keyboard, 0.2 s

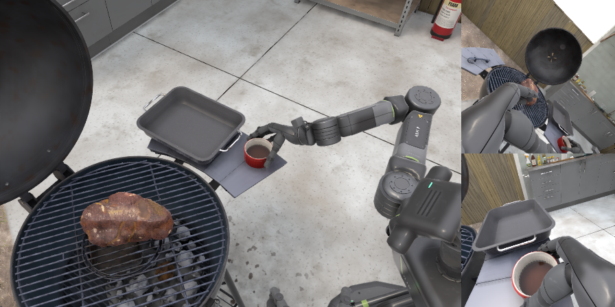R 88 935 799, -66 70 -28, -39 0 92, 96, tips 15 -12 123, 21 102 125, 4 99 125, -12 98 122, -27 84 111. L 132 654 245, -1 19 98, 100 -4 2, 96, tips 15 12 123, 21 -106 124, 4 -106 125, -13 -107 122, -28 -104 102. Camera 971, 0 77 64, 100 0 0

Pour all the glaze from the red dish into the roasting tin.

R> x2 index 0 -3 -1 middle 0 -3 0 ring 0 -3 0
